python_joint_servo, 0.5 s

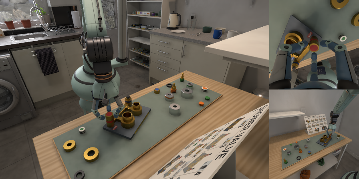R joints 11 19 109 3 44 126, 438 -83 85, 0 0 -100, -74 -67 0, 41, tips 0 -29 146, 24 14 147, -25 14 147. Torso joints 261. Base. Camera 901 -203 469, -77 39 -51, 46 89 -2
arm.servo_j([0.185, 0.333, 1.894, 0.045, 0.767, 2.192])
arm.gripper.move(0.041)
arm.move_thumb(0.000, -0.029, 0.146)
arm.move_index(0.024, 0.014, 0.147)
arm.move_middle(-0.025, 0.014, 0.147)
torso.move(0.261)
base.move(0.000, 0.000, 0.000)

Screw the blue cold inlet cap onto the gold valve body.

arm.servo_j([0.001, 0.212, 2.018, 0.001, 0.767, 1.715])
arm.gripper.move(0.045)
arm.move_thumb(0.000, -0.030, 0.146)
arm.move_index(0.026, 0.016, 0.147)
arm.move_middle(-0.026, 0.015, 0.147)
